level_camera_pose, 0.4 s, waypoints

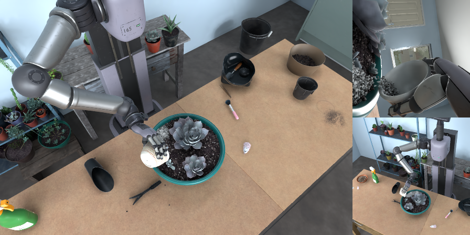R -78 726 326, 16 60 -78, 73 -61 -32, 81, tips 12 -5 104, 18 92 100, 3 86 106, -10 88 102. Camera 1644, 0 84 55, 100 0 0
R480681331516560422573439468081t500500500i500500500m500500500r500500500

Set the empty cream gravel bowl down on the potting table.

R483681331512554417577442473066t498520501i500490503m500480500
